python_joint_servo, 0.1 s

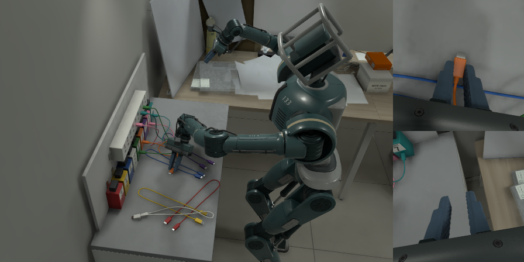R joints 36 79 -11 116 75 -86 28, 461 -409 261, 57 0 -82, 0 -100 1, 22. L joints 84 5 -112 68 68 -93 137, 542 108 16, 21 54 -82, 93 -37 0, 15. Torso joints 383. Base. Camera 318 1189 1175, 9 -75 -65, -99 -13 2
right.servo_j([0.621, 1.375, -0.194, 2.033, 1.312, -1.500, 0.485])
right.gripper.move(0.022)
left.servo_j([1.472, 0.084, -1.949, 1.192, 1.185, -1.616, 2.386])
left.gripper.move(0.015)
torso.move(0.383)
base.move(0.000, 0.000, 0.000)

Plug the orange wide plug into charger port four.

right.servo_j([0.620, 1.376, -0.193, 2.033, 1.313, -1.499, 0.485])
left.servo_j([1.494, 0.095, -1.936, 1.216, 1.192, -1.635, 2.381])
left.gripper.move(0.000)
